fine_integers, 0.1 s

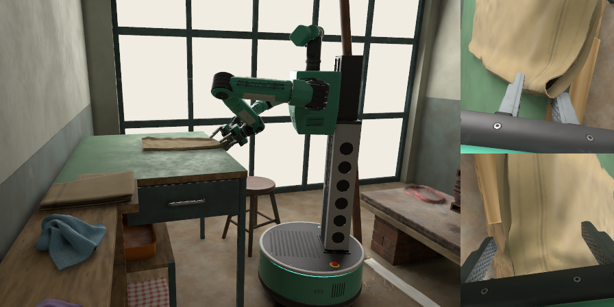R 542 -155 794, 59 60 -54, 54 21 82, 108. L 496 -28 825, 84 -5 -54, -54 -21 -82, 32. Base. Camera 331 1747 1225, 7 -97 -25, -100 -8 1
54240,-15456,79410,12415,22340,13390,10795,49603,-2761,82542,-18037,15048,-10302,3208,0,0,0

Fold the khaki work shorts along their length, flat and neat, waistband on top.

54119,-15469,78910,12424,22338,13391,10795,49397,-2887,83054,-18035,15052,-10295,3224,-15,-14,-5
